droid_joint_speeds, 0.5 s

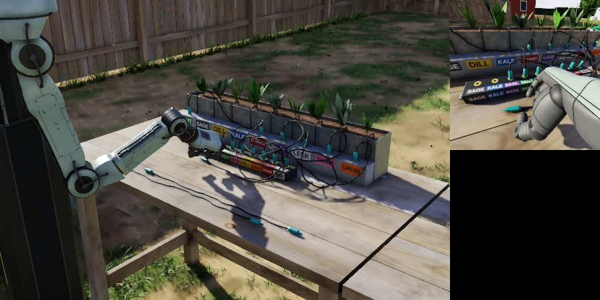R joints -69 6 112 17 -75 25, 180 549 38, -43 28 -85, 55 83 -1, 25, tips 22 26 128, 22 87 130, 8 52 90, -13 49 80. Torso joints 640. Base. Camera 1410 -623 760, -64 66 -38, 73 69 -3

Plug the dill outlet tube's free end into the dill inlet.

[-0.15, -0.03, -0.18, -0.16, 0.26, 0.17, 0.85, 0.000, 0.011, 0.000, 0.003, -0.013, 0.000, 0.000, 0.000, 0.000, 0.000, 0.000, 0.000, 0.000, 0.000, 0.000, 0.000]
